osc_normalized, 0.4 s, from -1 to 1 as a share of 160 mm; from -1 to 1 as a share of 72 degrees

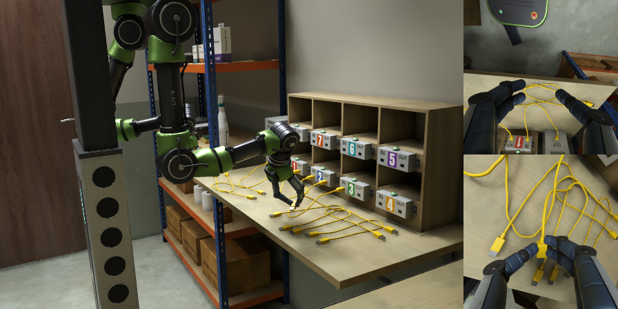R 456 -211 927, 38 -13 -91, 54 -77 34, 8, tips 0 -11 143, 12 13 146, -12 14 146. L 284 218 978, 27 0 -96, 0 100 0, 46, tips 0 32 145, 12 -32 146, -12 -31 146. Base. Camera -244 -1295 1402, 40 89 -23, 91 -42 -5

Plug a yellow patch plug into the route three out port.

[0.215, -0.063, 0.015, -0.244, -0.040, 0.401, 1.00, 0.000, 0.000, 0.000, 0.000, 0.000, 0.000, 0.000, -0.006, 0.000, 0.000, 0.000, 0.000, 0.000, 0.000, 0.000, 0.26, 0.000, 0.000, 0.000, 0.000, 0.000, 0.000, 0.000, 0.000, 0.000, 0.000, 0.000, 0.000]
